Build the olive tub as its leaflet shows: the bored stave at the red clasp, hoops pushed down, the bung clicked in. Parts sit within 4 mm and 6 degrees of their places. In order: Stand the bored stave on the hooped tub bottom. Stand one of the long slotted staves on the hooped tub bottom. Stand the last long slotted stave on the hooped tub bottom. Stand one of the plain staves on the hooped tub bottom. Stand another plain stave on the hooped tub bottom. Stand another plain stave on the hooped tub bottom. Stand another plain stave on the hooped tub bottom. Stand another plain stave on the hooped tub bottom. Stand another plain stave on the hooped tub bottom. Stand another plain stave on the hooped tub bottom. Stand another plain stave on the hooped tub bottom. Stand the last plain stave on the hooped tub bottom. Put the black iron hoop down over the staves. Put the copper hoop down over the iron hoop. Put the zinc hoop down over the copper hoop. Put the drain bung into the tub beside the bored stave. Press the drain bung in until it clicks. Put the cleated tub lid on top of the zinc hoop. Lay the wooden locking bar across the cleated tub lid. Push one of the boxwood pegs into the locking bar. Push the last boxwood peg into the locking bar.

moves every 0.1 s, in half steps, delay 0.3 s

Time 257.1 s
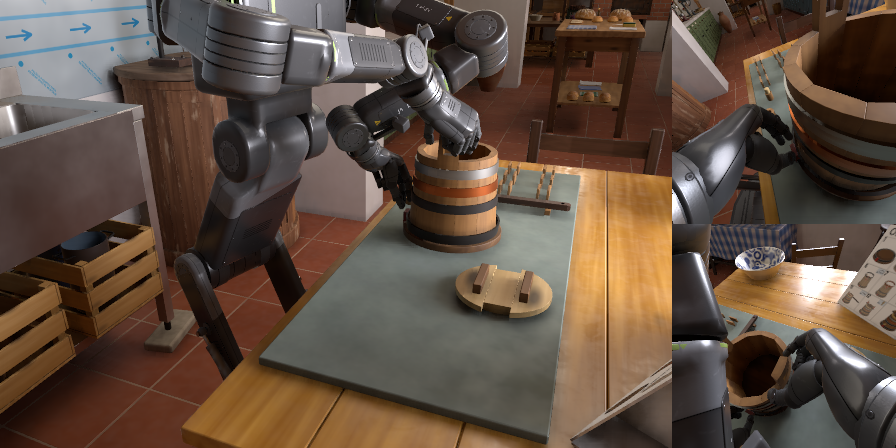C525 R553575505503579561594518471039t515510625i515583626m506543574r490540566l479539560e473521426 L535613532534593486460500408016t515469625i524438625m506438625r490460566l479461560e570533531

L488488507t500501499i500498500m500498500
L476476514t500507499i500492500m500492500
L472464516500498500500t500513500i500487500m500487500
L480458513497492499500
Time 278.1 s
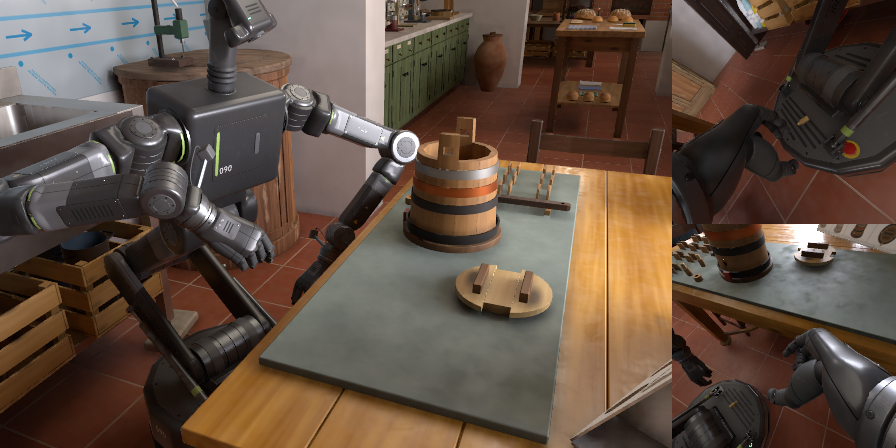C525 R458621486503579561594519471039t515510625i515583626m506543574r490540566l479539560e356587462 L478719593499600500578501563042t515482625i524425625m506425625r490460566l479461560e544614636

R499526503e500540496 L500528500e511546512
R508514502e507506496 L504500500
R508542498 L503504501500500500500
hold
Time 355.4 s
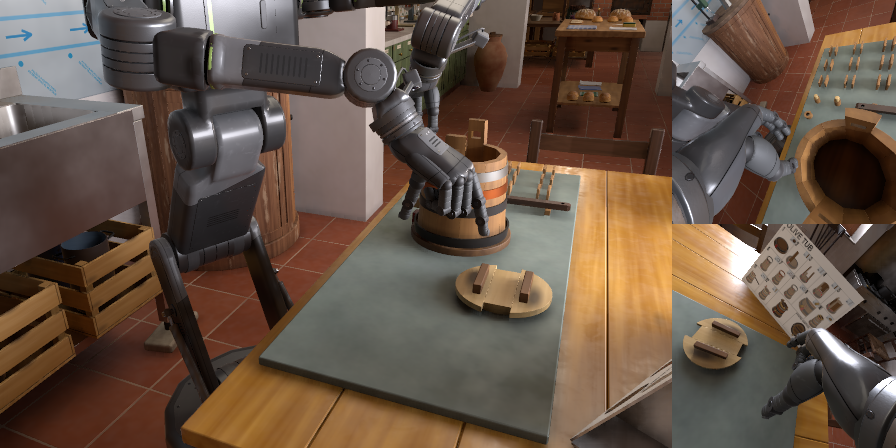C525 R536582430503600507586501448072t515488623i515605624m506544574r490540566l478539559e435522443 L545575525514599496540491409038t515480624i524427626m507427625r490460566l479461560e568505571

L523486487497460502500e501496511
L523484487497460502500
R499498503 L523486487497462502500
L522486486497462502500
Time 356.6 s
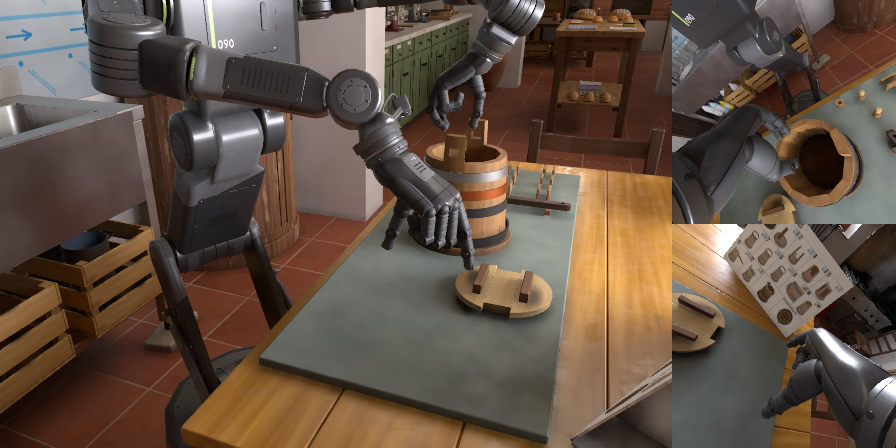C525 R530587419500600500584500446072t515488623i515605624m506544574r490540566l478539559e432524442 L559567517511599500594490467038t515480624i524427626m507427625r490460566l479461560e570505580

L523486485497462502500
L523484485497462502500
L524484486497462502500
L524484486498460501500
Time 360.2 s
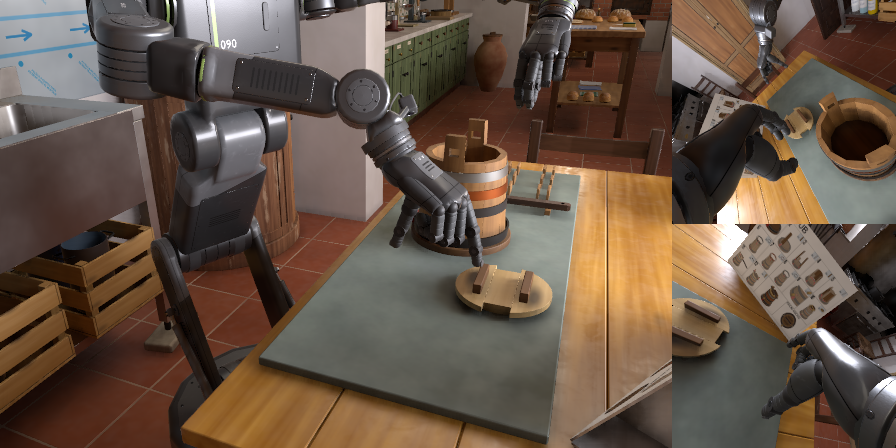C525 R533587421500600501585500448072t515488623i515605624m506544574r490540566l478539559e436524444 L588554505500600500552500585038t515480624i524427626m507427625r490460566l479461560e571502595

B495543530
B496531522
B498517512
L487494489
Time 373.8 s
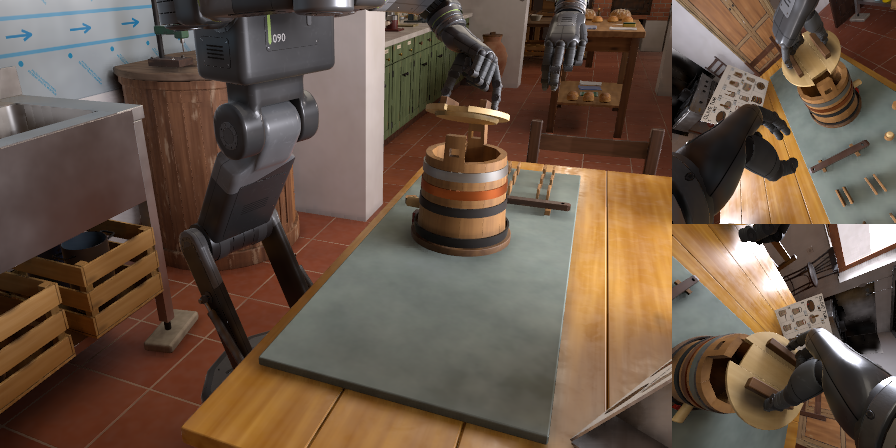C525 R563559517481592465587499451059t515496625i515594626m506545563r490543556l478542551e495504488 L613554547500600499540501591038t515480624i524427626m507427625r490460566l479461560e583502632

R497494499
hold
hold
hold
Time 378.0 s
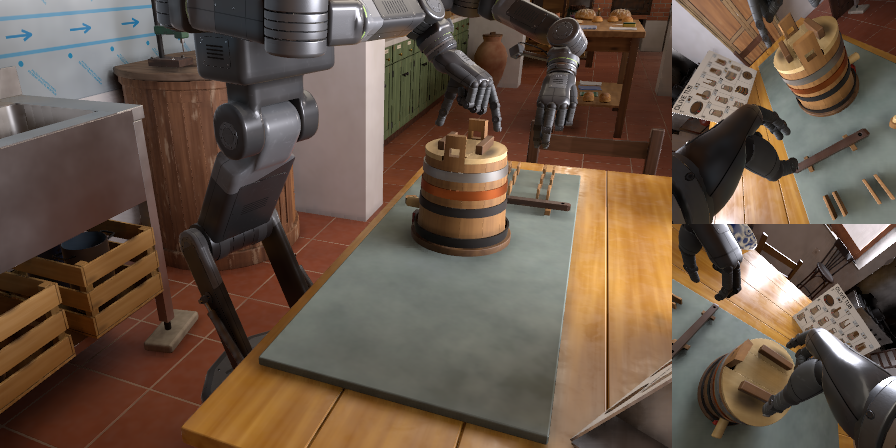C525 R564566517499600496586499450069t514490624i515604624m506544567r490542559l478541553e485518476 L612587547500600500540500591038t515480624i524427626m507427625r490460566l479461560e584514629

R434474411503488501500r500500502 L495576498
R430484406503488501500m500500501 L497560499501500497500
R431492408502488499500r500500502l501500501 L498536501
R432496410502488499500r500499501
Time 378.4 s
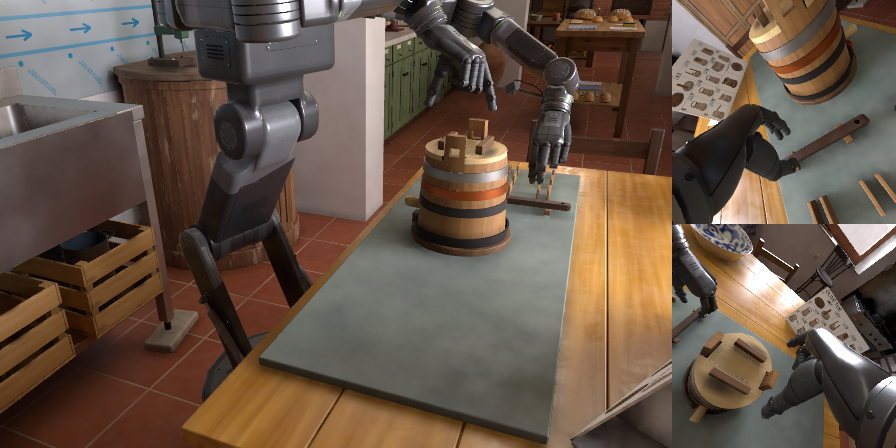C525 R555555505499600497589500454072t515488623i515606624m506544573r490541564l478540558e475511467 L612608547500600500541500591038t515480624i524427626m507427625r490460566l479461560e584524624

R429502409503486501500 L497500504
R428502407503486501500l500499501
R429504409502488499500
R428506407502488499500
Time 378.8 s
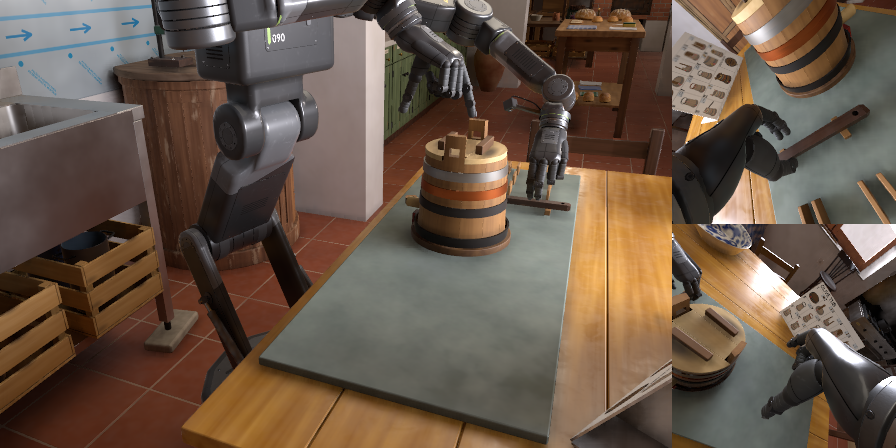C525 R541554485499600498593500463072t515488623i515606624m506544574r490540566l479540559e452512457 L612615547500600500541500591038t515480624i524427626m507427625r490460566l479461560e583530621

R429508409500488500500
R430506411500488500500
R440504426502490499500
R455504443501492497500
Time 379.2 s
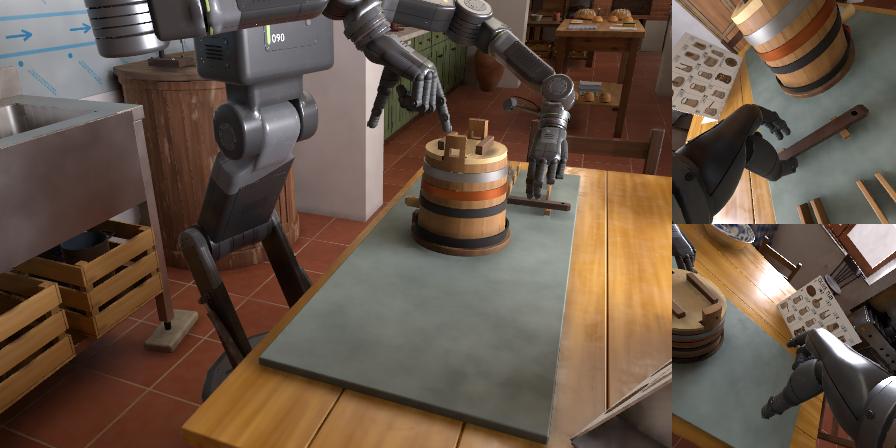C525 R527556466500600500596500472072t515488623i515606624m506544574r490540566l479539559e430513453 L612614547500600500541500591038t515480624i524427626m507427625r490460566l479461560e583530621

R472502465 L500498500
R487500484
hold
hold
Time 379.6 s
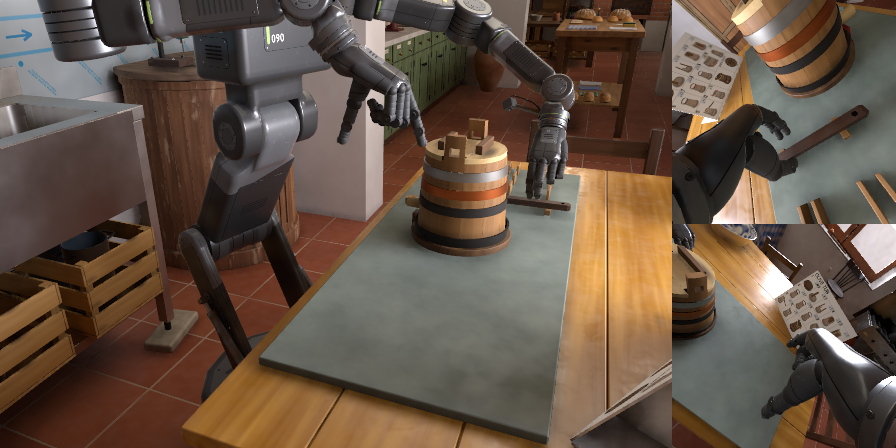C525 R517557453501600500597499478072t515488623i515606624m506544574r490540566l479539560e414514454 L612614547501600500541500591038t515480624i524427626m507427625r490460566l479461560e583530621

hold
hold
hold
R498498505 L499496503
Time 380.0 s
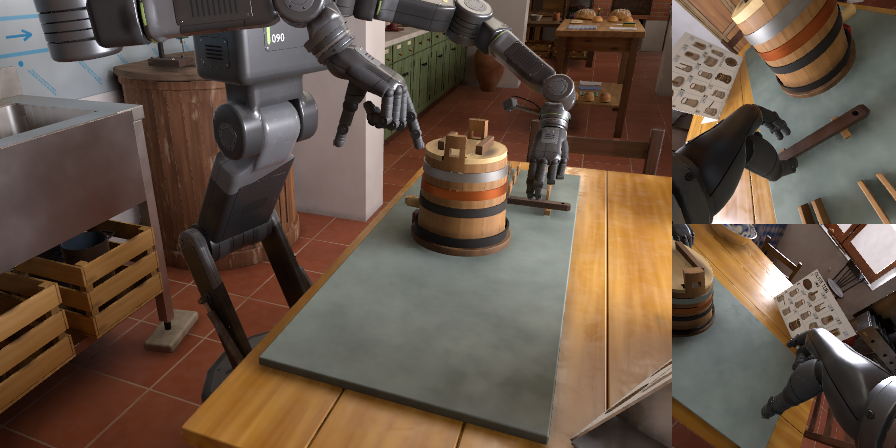C525 R515557450501600500598499478072t515488623i515606624m506544574r490540566l479539560e413514455 L612614546500600500541500591038t515480624i524427626m507427625r490460566l479461560e583530621

hold
hold
hold
hold
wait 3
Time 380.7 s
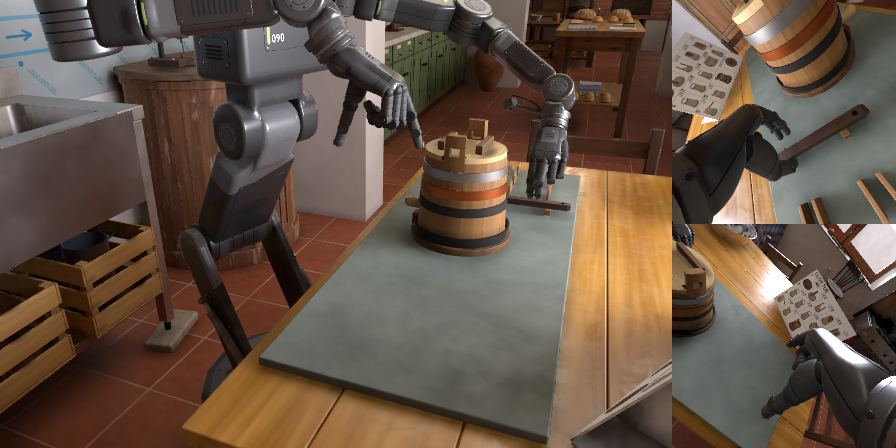C525 R515557451501600500598499478072t515488623i515606624m506544574r490540566l479539560e413514455 L612614547501600500541500591038t515480624i524427626m507427625r490460566l479461560e583530621

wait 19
L499512503t500497500i500505500m500504500
L501526502t500491500i500510500m500509500
L499534503t500488500i500512500m500512500
L498530501498500501500t500490500i500507500m500506500
L498518501t500496500i500504500m500505500
Lt500501500m500501500
L498498501t500496498i499505498m500504498r500500499l500500499
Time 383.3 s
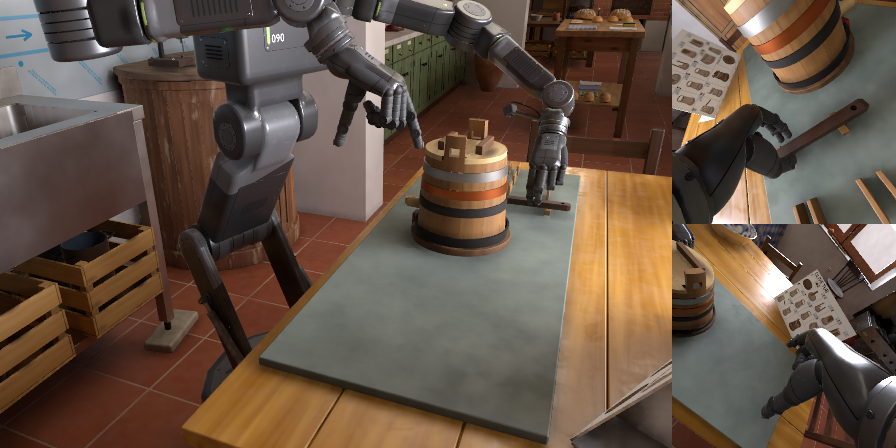C525 R515557451501600500598499478072t515488623i515606624m506544574r490540566l479539560e413514455 L613619547500600500541500591023t515473624i524435626m507435626r490460566l479461560e582533619

Lt501490497i499507498m499505498r500500497l501500498
Lt501486495i499507497m499507497l501500497
Lt501487496m499506498r500500497
Lt501487496i499507498r500500497l501500497
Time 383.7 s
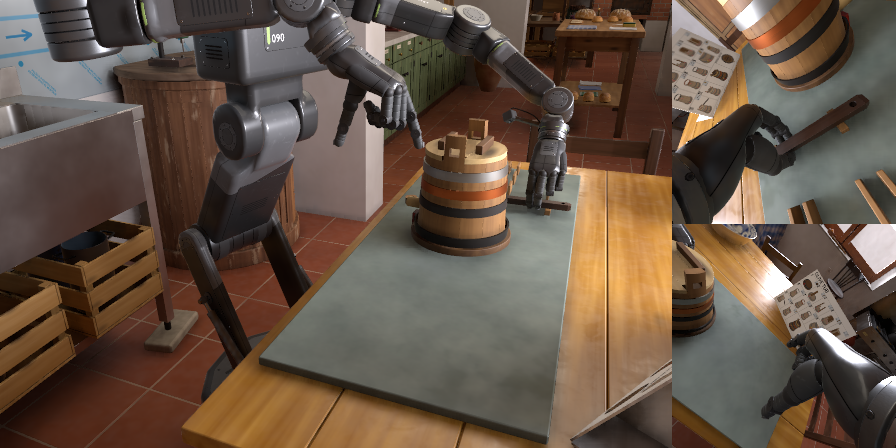C525 R515557451501600500598499478072t515488623i515606624m506544574r490540566l479539560e413514455 L612621547500600500541500591016t515470624i524439626m507439625r490460566l479461559e582535618

hold
Lr500500497l500500498
Lr500500497l500500498
hold
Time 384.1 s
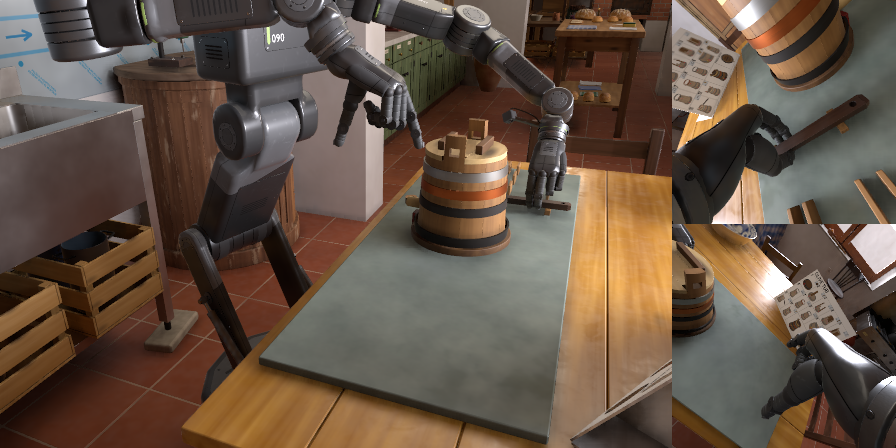C525 R515557451501600500598499478072t515488623i515606624m506544574r490540566l479539560e413514455 L612622547500600500541500591014t515468624i524440625m506440625r490460562l479461556e582535618

Lr500499497l500499498
hold
hold
Lr500499499l500499499
hold
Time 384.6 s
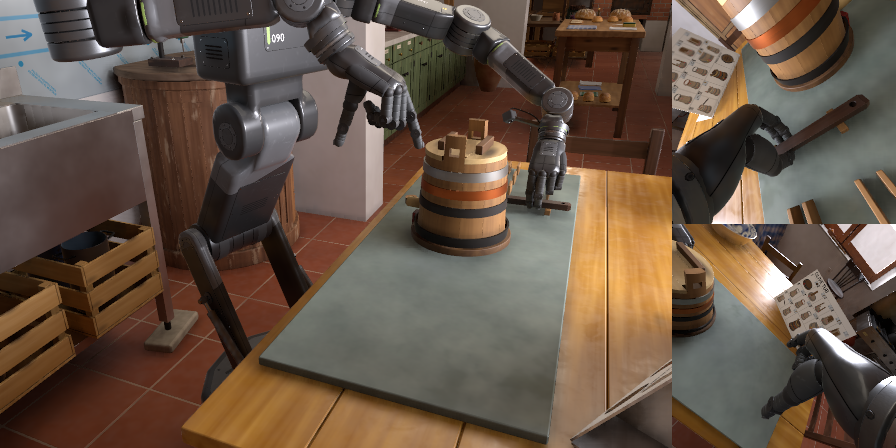C525 R515557451501600500598499478072t515488623i515606624m506544574r490540566l479539560e413514455 L612622547500600500540500591014t515468624i524440626m506440625r490460558l479461553e582535618

hold
Lr499499499l500499499
L498494501
L498480501
L499462503
L499450507500494500500e509462525
L497444511500486500500
L496442518500474500500
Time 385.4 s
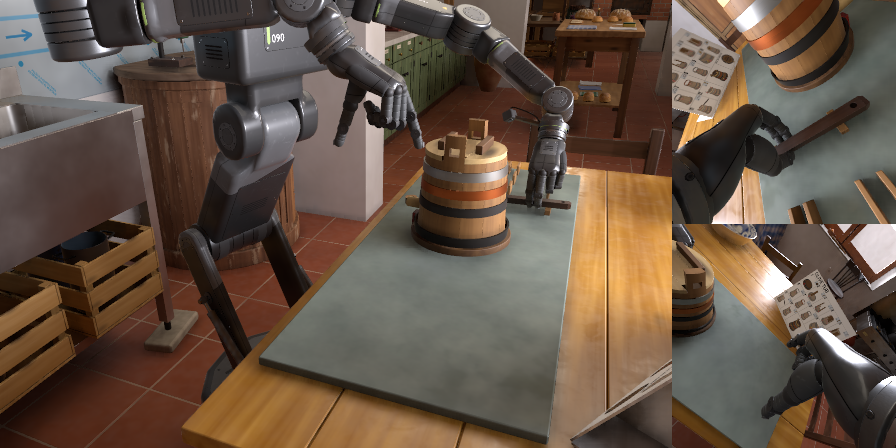C525 R516557451501600500598499478072t515488623i515606624m506544574r490540566l479539560e413514455 L612620547500600500541500591014t515468624i524440626m506440625r490458556l478459551e582534619

L495440524498466501500
L492444527499464503500
L492446527499462503500
L494448526501462502500e491446551
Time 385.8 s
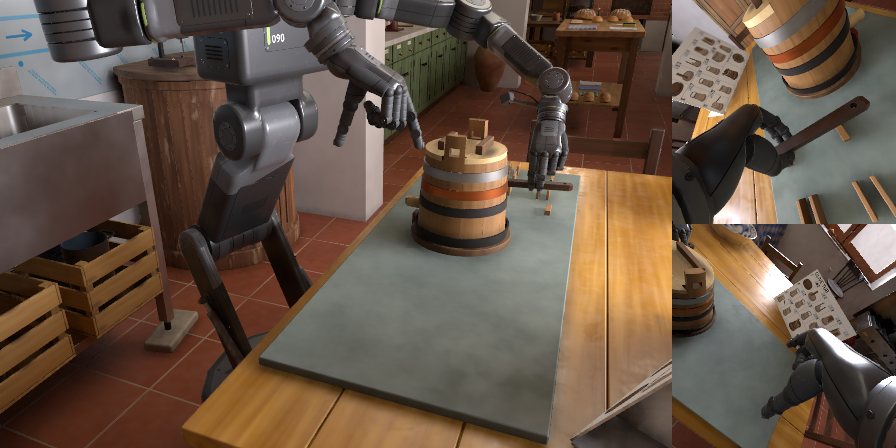C525 R516557451501600500598499478072t515488623i515606624m506544574r490540566l479539560e413515455 L612609549500600500531500595014t515468624i524440626m506440625r490458556l478459551e584525627

L494450526500462500500
L491450525500462500500
L489452525499462503500e483468551
L488452523499462503500e482482549
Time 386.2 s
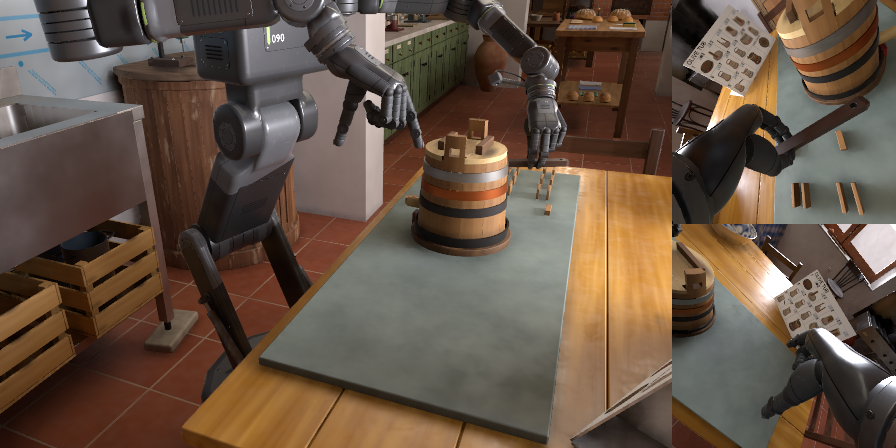C525 R515557451501600500598499478072t515488623i515606624m506544574r490540566l479539560e413514455 L611600554499600499508501600014t515468624i524440626m506440625r490458556l478459551e582515639

L488454523498462501500e481490545
L486454517498462501500e483496539
L484456513498462501500e482498538
L483456507500464500500e487498526
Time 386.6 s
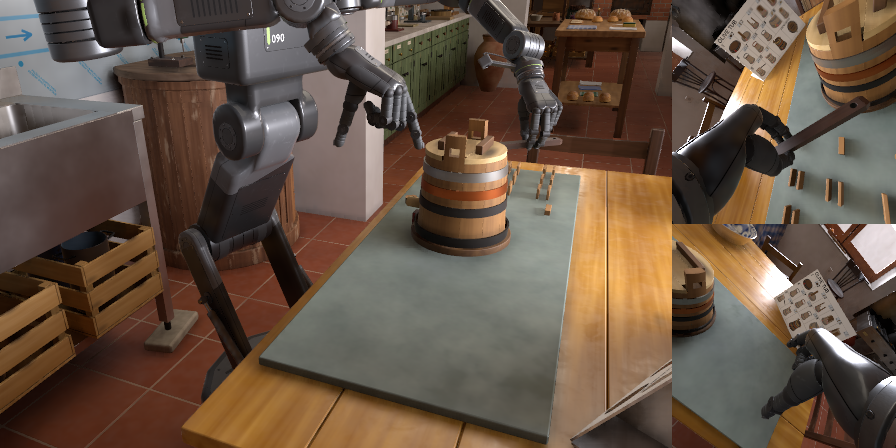C525 R515557451501600500598499478072t515488623i515606624m506544574r490540566l479539560e413515455 L609589559499600498478501597014t515468624i524440626m506440625r490458556l478459551e579508649

L479460500500466500500
L478472489500476500500
L479484479498486501500
L481494474
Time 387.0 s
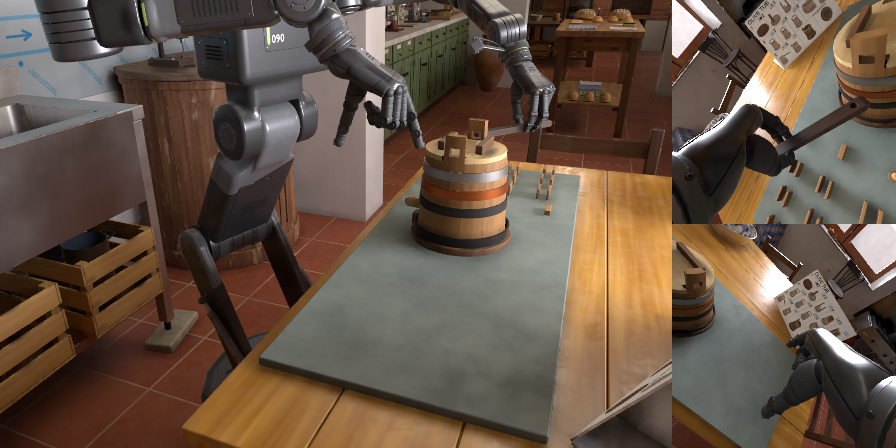C525 R516557451501600500598499478072t515488623i515606624m506544574r490540566l479539560e413515455 L607581562500600497456503590014t515468624i524440626m506440625r490458556l478459551e575507657

L483498473500498500500
L489500483
L494498494
hold
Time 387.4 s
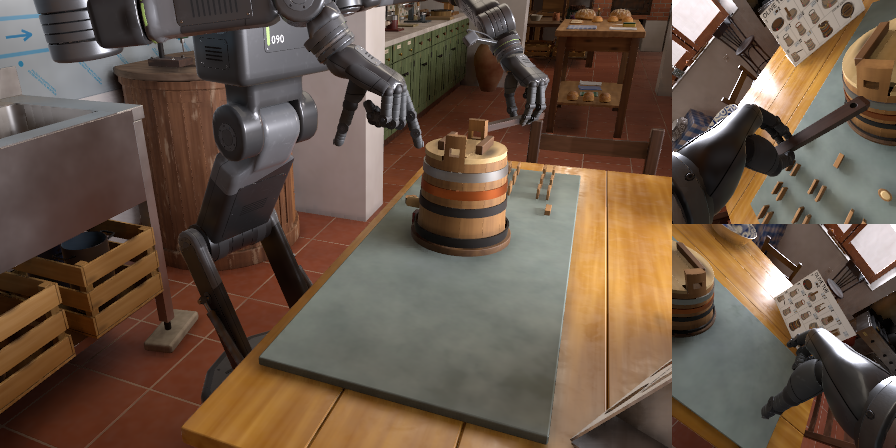C525 R515557451501600500598499478072t515488623i515606624m506544574r490540566l479539560e413515455 L603576559500600496443503582014t515468624i524440626m506440625r490458556l478459551e576507655

hold
Li499508498m500506498r500499500
hold
hold
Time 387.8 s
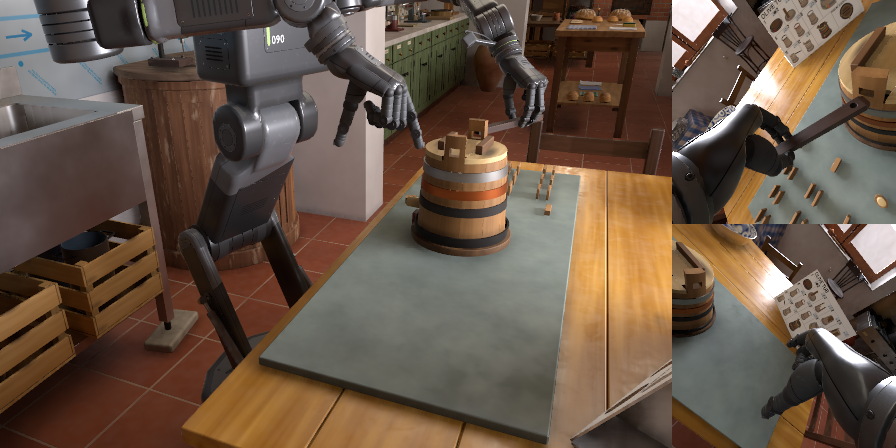C525 R516557451501600500598499478072t515488623i515606624m506544574r490540566l479539560e413515455 L601577556500600496442503582014t515468624i524440626m506440625r490458556l478459551e577507653

hold
hold
hold
hold
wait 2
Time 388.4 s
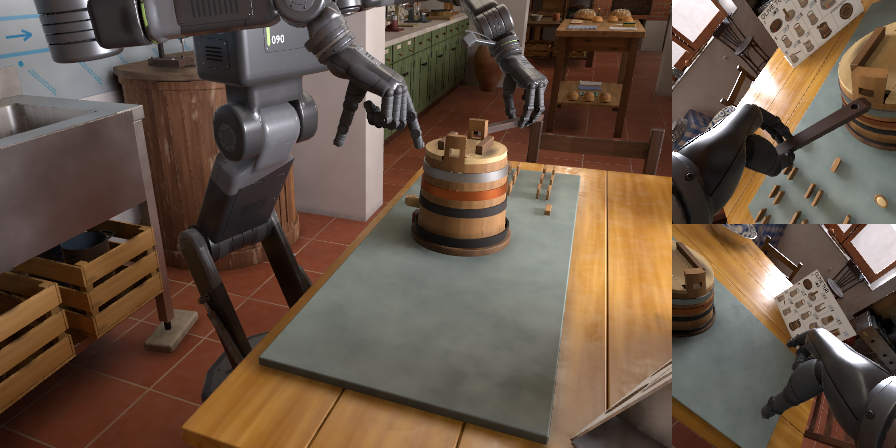C525 R516557451501600500598499478072t515488623i515606624m506544574r490540566l479539560e413515455 L601577556500600496442503582013t515468624i524441626m506440625r490457556l478459551e577507653

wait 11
Li498508497
hold
hold
L494498494501498502500
L491498489504496503500
L492498486
L496498489
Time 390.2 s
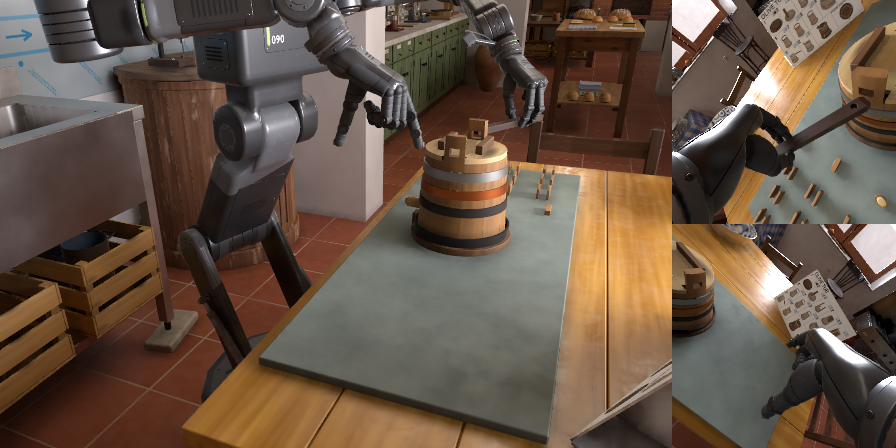C525 R516557451501600500598499478072t515488623i515606624m506544574r490540566l479539560e413515455 L601577556500600496442503582013t514469624i523441626m506440625r490457556l478459551e577507653

L503498489
L508498493500498500500
L496498505500488500500
L479498516500478500500
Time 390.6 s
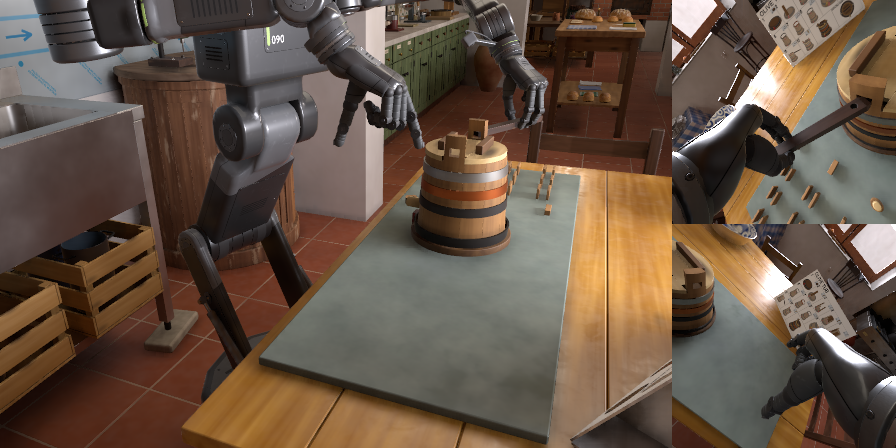C525 R516557451501600500598499478072t515488623i515606624m506544574r490540566l479539560e413515455 L600577553499600498441501581013t514469624i523441626m506440625r490457556l478459551e579506650

L470496524500470500500
L466496526500466500500
L463498523500466500500
L460498518500468500500
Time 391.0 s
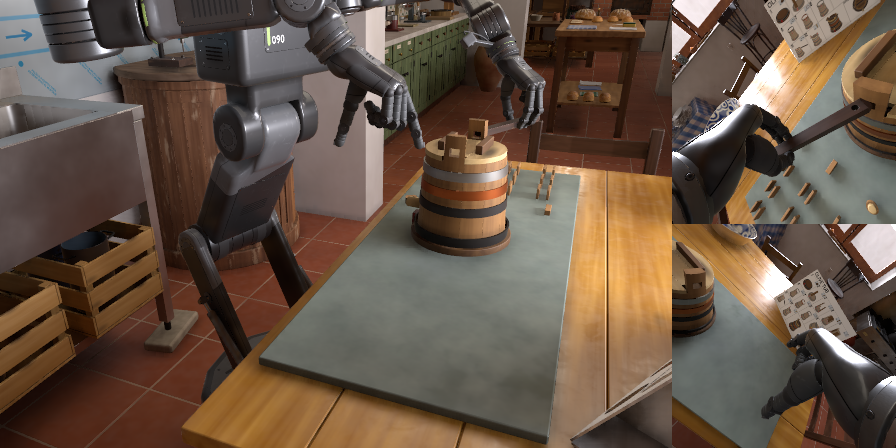C525 R516557451501600500598499478072t515488623i515606624m506544574r490540566l479539560e413515454 L599577554499600498433501574013t514469624i523441626m506440625r490457556l478459551e579506649

L460496511500470500500
L463496503499476498500
L475498500500486500500t504487497
hold
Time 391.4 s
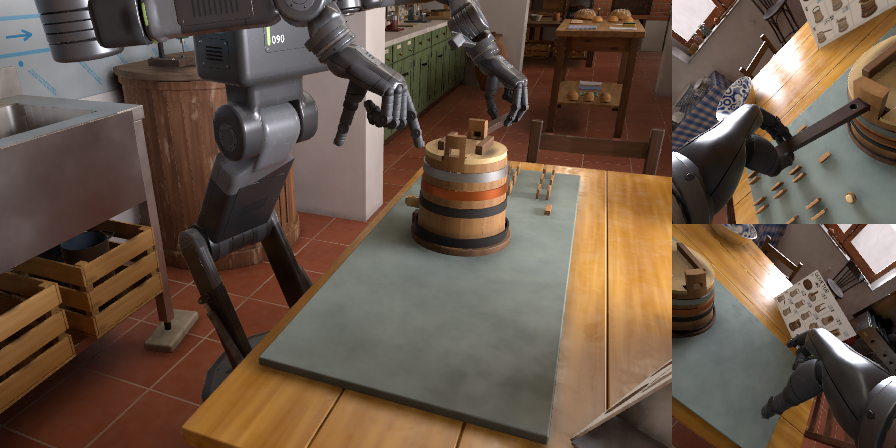C525 R516557451501600500598499478072t515488623i515606624m506544574r490540566l479539560e413515455 L592577559499600498417501556013t513469624i523441626m506440625r490457556l478459551e578508651

hold
hold
Lt503490497i499507497m500504498
Lt503491498i499506498m500503499
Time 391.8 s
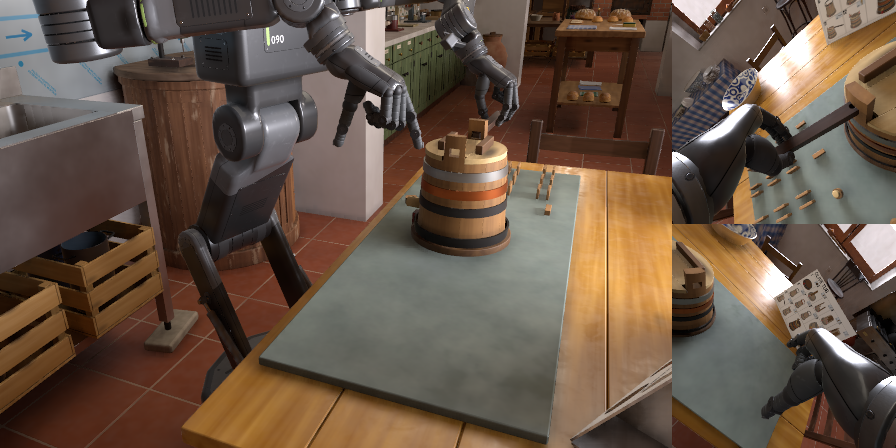C525 R515557451501600500598499478072t515488623i515606624m506544574r490540566l479539560e413515455 L588577559500600497412501548014t514469624i523441626m506440625r490457556l478459551e579508649

Lt503492498m500502499
Lt503490497m500503499
hold
L490498487
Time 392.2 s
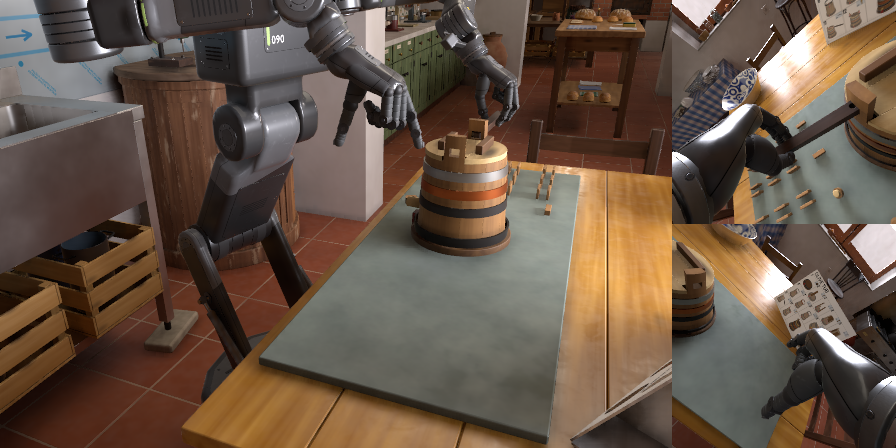C525 R515557451501600500598499478072t515488623i515606624m506544574r490540566l479539560e413515454 L588577559500600497412501548014t514469624i523441625m506440625r490457556l478459551e579508649

L479498466t503489497m500504498e516490455
L469498453t503487496i499508497m500505498
L470496450
L468498451t503486496i499509497m500505498
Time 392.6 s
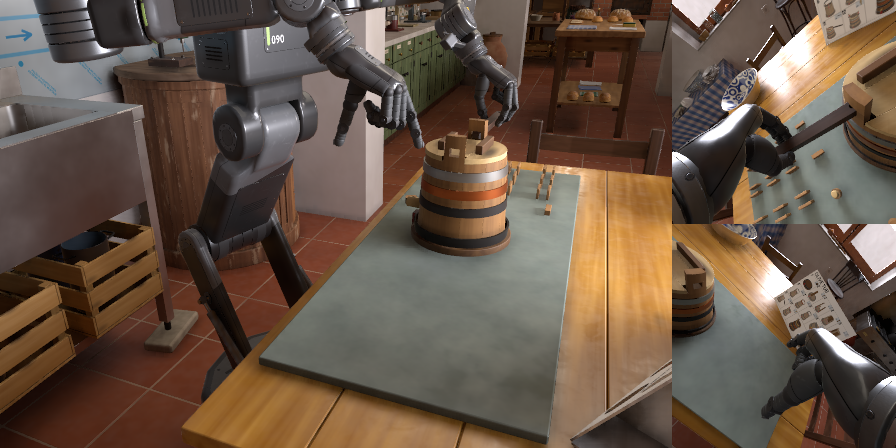C525 R515557451501600500598499478072t515488623i515606624m506544574r490540566l479539560e413515454 L588577558499600497412501548014t514469624i523440626m506440625r490457556l478459551e580508647

L470498450
L469498453
L469498453e507492434
L479496466e503496452
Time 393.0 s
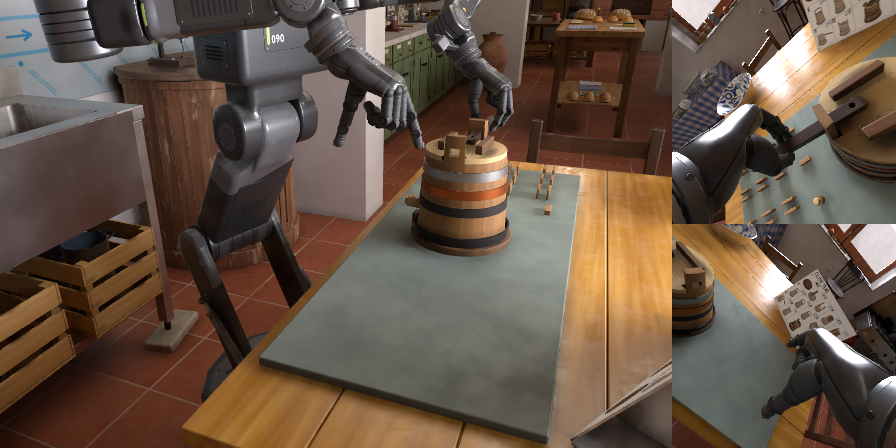C525 R515557451501600500598499478072t515488623i515606624m506544574r490540566l479539560e413515455 L581577547499600497412501548013t515469624i523441625m507440625r490457556l478459551e583507635

L490498485e501498477
hold
hold
hold
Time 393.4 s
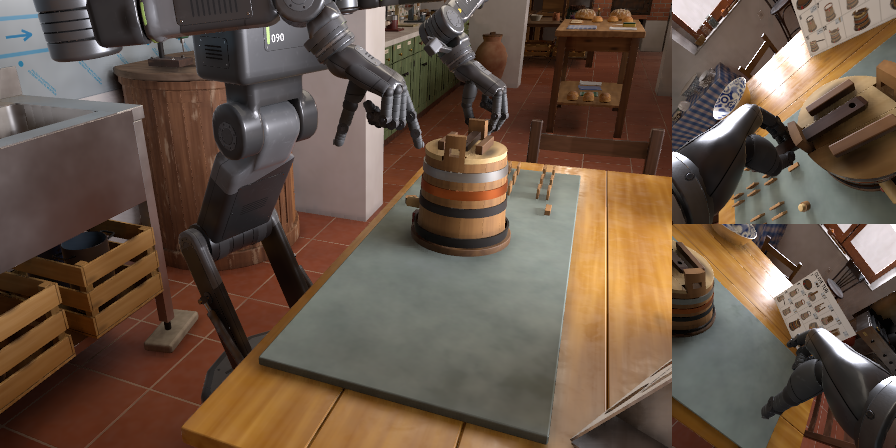C525 R515557451501600500598499478072t515488623i515606624m506544574r490540566l479539560e413514455 L576577538500600497412501548013t515469624i523441625m507440625r490457556l478459551e585506622

hold
hold
L501498502
hold
hold
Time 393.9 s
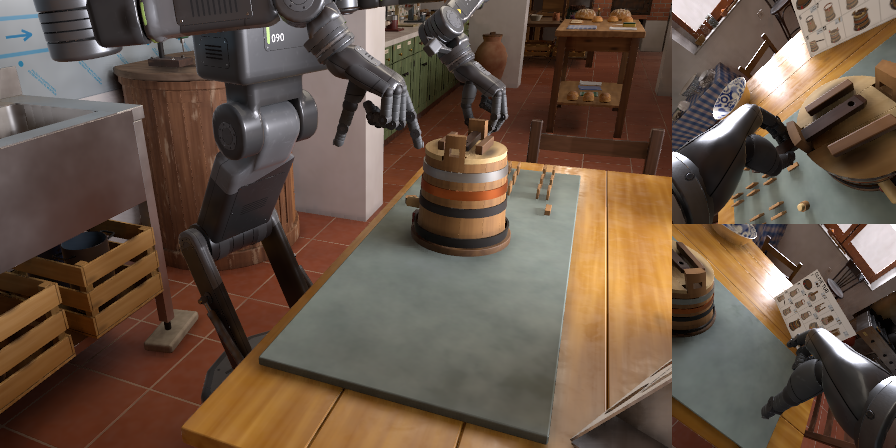C525 R515557451501600500598499478072t515488623i515606624m506544574r490540566l479539560e413514455 L576577538500600497412501548014t515469624i523440626m507440625r490457556l478459551e585506622

L499498503
Lt502491498i499506498m499503499
Lt500498500i500501500m500501500
Lt500501500i500499500m500499500
Lt500501500i500498500m500498500
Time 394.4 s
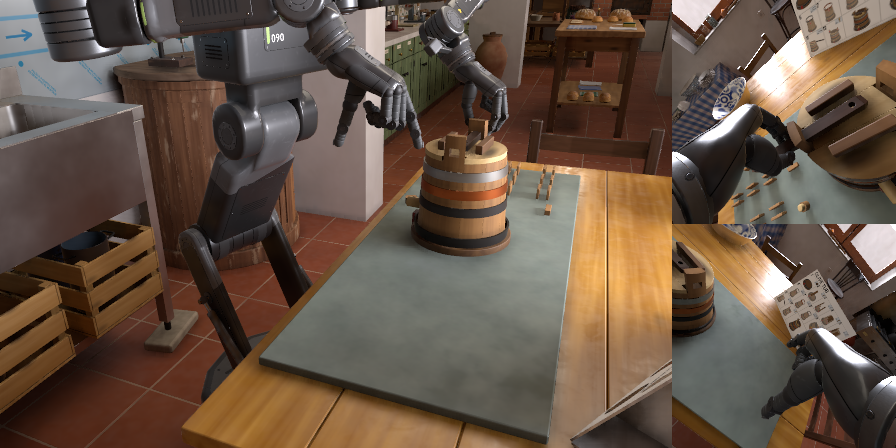C525 R515557451501600500598499478072t515488623i515606624m506544574r490540566l479539560e413514455 L576577538500600497412501548013t515469624i523441626m507440625r490457556l478459551e585506622

Lt500502500i500498500m500498500
Lt500502500i500497500m500497500
Lt500506500i500492500m500492500r500501502l500501501
Lt500507500i500491500m500491500r500503503l501502505
Lt500505500r500502506l500501504
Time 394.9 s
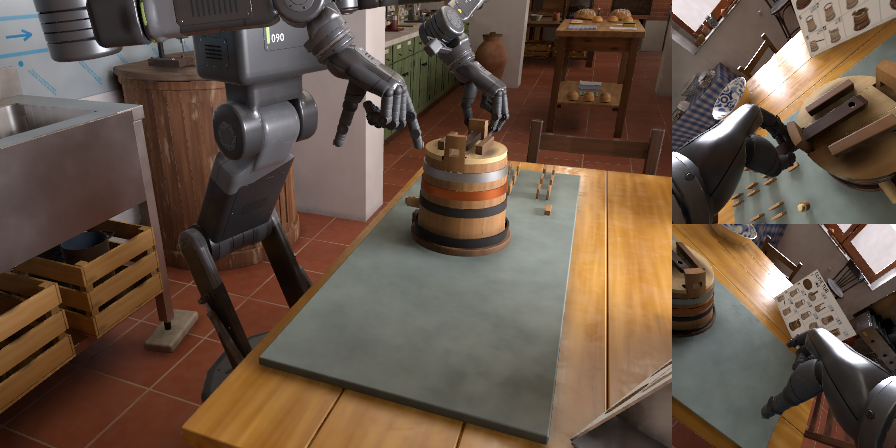C525 R515557451501600500598499478072t515488623i515606624m506544574r490540566l479539560e413514455 L576577538500600497412501548018t515471624i524438626m507438625r490457556l478459551e585506622

Lr500501504l501502504
Lr500500503l501501504
Lr500500502l501501504
Lm499500500r500500502l500499503
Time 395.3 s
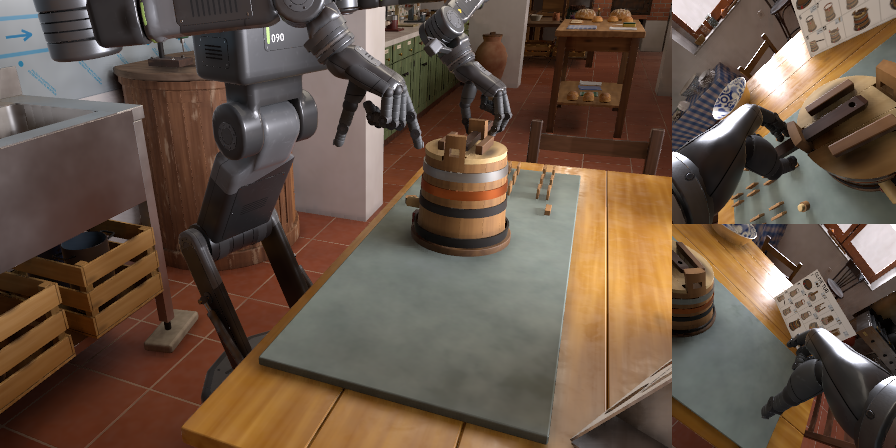C525 R515557451501600500598499478072t515488623i515606624m506544574r490540566l479539560e413514455 L576577538500600497412501548033t515477624i524430626m507430625r490460559l478460554e585506622

Lr500500502l500500502
L501498506r500500502
L508498518r500500502
L516496532502500499500r500500502
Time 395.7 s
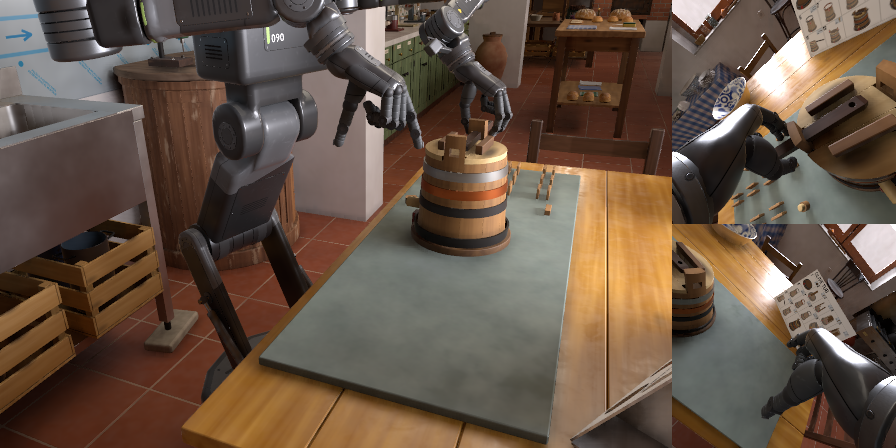C525 R515557451501600500598499478072t515488623i515606624m506544574r490540566l479539560e413514455 L576577538500600497412501548034t514478624i524429626m507429625r490460563l479461558e585506622

L525496550503502498500
L531498556
L527500549503502501500
L518500536
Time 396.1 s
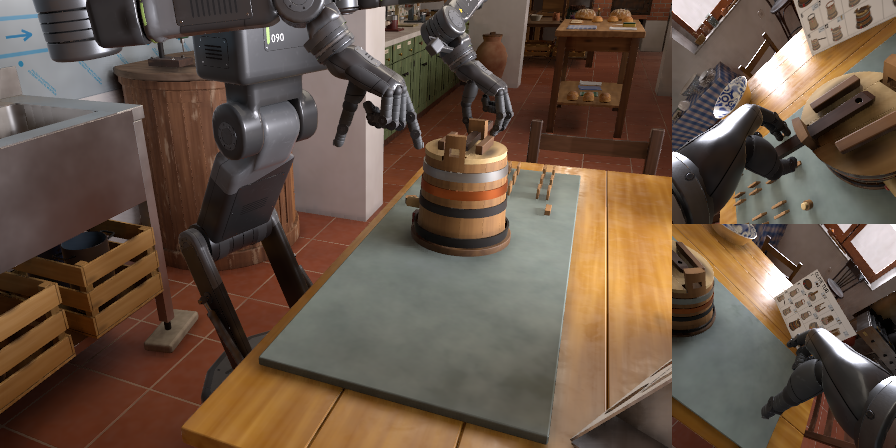C525 R515557451501600500598499478072t515488623i515606624m506544574r490540566l479539560e413514455 L578577541500600498412501548034t514478624i524429626m506429625r490460565l478461560e585506626

L508500518502500499500
hold
hold
hold
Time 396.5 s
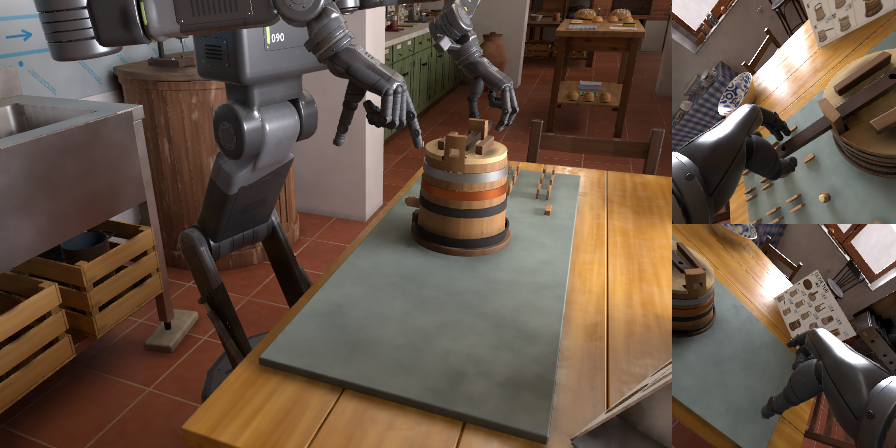C525 R515557451501600500598499478072t515488623i515606624m506544574r490540566l479539560e413514455 L583577551500600500413500550034t514478624i524429626m506429625r490460566l478461560e583507637

hold
hold
hold
hold
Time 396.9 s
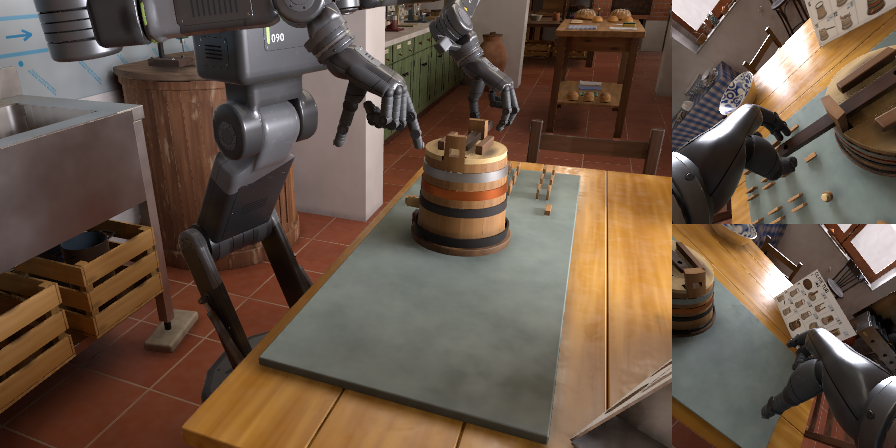C525 R515557451501600500598499478072t515488623i515606624m506544574r490540566l479539560e413514455 L584577552500600500413500549034t514478624i524429626m506429625r490460566l478461560e583507638

hold
L497498504499498498500t501494500i500506500m500506500
L497498506497496499500t501489500m500511500
Li500507500m500505500
L497498504500498500500t500496500i500507500m500506500
Lt500501500i500502500m500501500
Lt500495499i500504499m500505499r500500499l501499499
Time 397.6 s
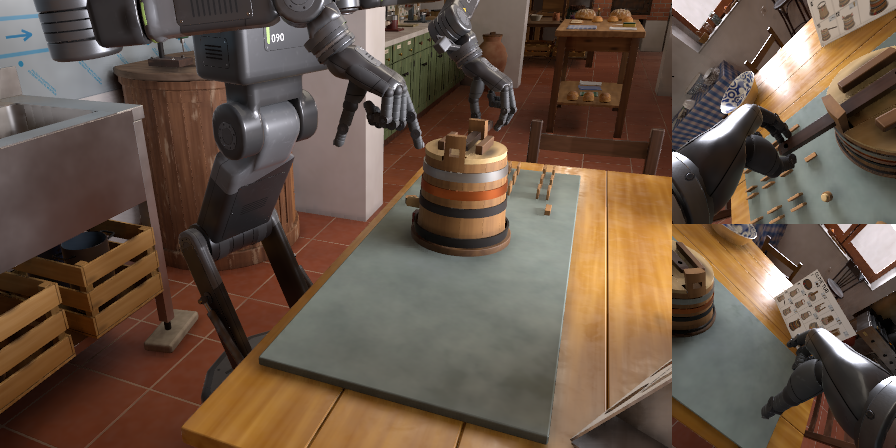C525 R515557451501600500598499478072t515488623i515606624m506544574r490540566l479539560e413514455 L584577552501600500412501548025t515473624i524433626m506434626r490460566l478461560e583507638

Lt501488497i499505498m500506498r500500497l501500497
Lt501485496i499507498m500508497
Lt501487496i499506498r500500497l501500497
L497496495t501486496i499507498m500509497r500500497l501500497e502492492
